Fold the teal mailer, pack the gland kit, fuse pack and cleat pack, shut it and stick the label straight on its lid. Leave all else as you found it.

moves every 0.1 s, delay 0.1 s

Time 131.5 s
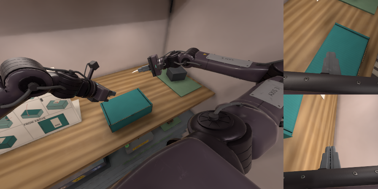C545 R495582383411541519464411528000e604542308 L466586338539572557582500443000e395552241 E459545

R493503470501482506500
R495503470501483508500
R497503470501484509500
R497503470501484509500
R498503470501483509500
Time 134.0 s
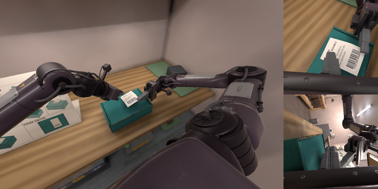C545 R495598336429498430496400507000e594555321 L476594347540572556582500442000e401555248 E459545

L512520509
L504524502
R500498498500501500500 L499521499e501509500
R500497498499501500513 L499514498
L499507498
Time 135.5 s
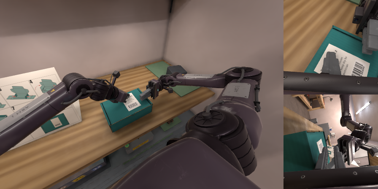C545 R499599343428497430495401509013e593556323 L481604353540572557582499443000e407560254 E459545

R503492507e492499507 L508501510
R501492506 L505508504
R500491506 L499507498
R501493507 L490498491
R502493510501499500540 L480491486
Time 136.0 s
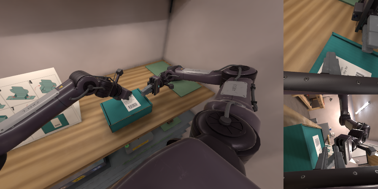C545 R500596348428497430495401509013e590556326 L483604356540571557582499443000e411559257 E459545

R501489512501499500540 L475493485
R501486514500500500540 L478502485
R503486515500500500540 L488509490
R503485516500500500540 L498508495
R502479521500500500540 L511498492
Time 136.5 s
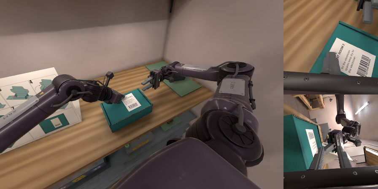C545 R502590356429498430495401509037e588554328 L474604350540571557582500443000e403561250 E459545

R501474525500500500540 L522492485e504493505
R500475522500500500540e484494511 L527493483
R499480515500501500540e486493511 L524502484
R499488506500501500533e490495506 L514509489
Re495499503 L506509493
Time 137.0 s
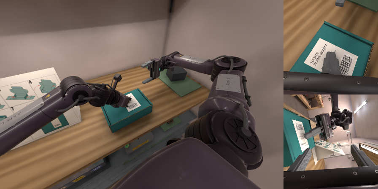C545 R501578368428498430494401509099e582551332 L484604344540572557582500443000e404560251 E459545

R500499499 L506498488
L512491479
L515492476
L514502476
L508509485
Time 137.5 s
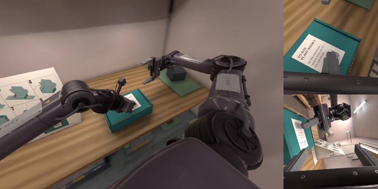C545 R501578368428497430494401509110e581550332 L490603335540572557582500443000e404560250 E459545

L502510495
L500498499
L499487499499500501540
L495473497500500500540
L489465492500500500540
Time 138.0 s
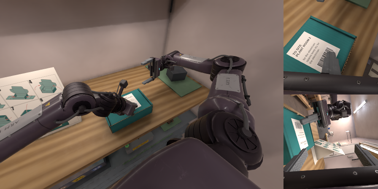C545 R501578368428497430494401509110e581550332 L490599333540572557582499443000e403560249 E459545

L480462487500500500540
Re497500503 L476463484500501500540e485481485
L476471485500500500540
R500499498 L481480487500500500540
L490491492500500500540
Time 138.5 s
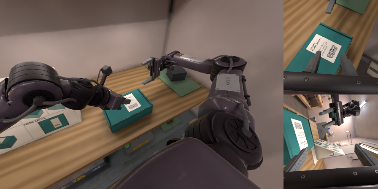C545 R501578368428498430494401509110e581550332 L480584327540572557582500443052e397552244 E459545

L497497497500500500540
L500499499500500500536
L500499499
hold
hold
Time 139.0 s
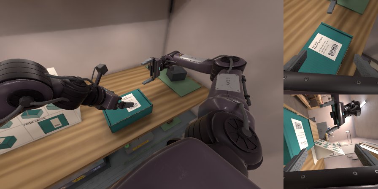C545 R501578368428498430494401509110e581550332 L478582326540572557582499443110e395552241 E459545

R500498497
R500498497 L499499497
R500498497
hold
hold
hold
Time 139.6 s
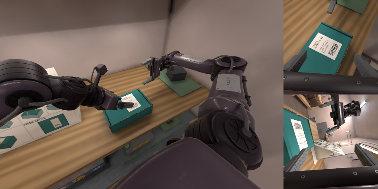C545 R501578367428498430494401509110e582550332 L478582325540572557582499443110e395552241 E459545

hold
hold
hold
hold
hold
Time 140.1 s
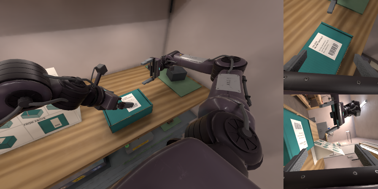C545 R501578367428498430494401509110e582550332 L478582325540572557582499443110e395552241 E459545

done
